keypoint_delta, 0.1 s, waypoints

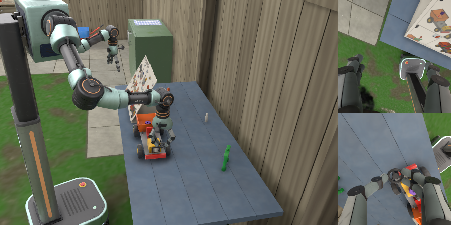R -2 825 1124, 1 100 0, -97 1 23, 28, tips 0 -23 145, 12 22 146, -12 22 146. L -344 788 1939, 0 100 0, 53 0 -85, 126, tips 0 75 145, 12 -74 147, -12 -74 147. Base. Camera 1778, 2 51 86, 100 -4 0

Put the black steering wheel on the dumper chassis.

R488492534485500502514500496t500507498i500494498m500492498 L499500501501501500501501500 B500500500
